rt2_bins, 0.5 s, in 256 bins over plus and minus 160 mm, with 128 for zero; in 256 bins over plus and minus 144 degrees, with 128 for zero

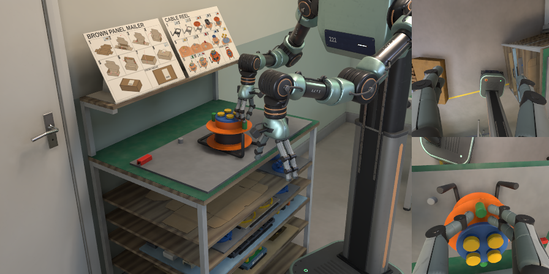R 340 -334 160, 10 1 -99, 94 34 10, 24, tips 0 -20 144, 12 21 146, -12 21 146. L 657 237 269, 0 0 -100, 0 -100 0, 126, tips 0 75 145, 12 -74 147, -12 -74 147. Base. Camera 1397 1113 853, -47 -79 -40, -85 52 -4

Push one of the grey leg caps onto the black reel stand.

0 154 95 179 117 115 135 182 128 124 128 128 132 128 128 132 128 127 128 128 128 128 128 0 128 128 128 128 128 128 128 128 128 128 128 128
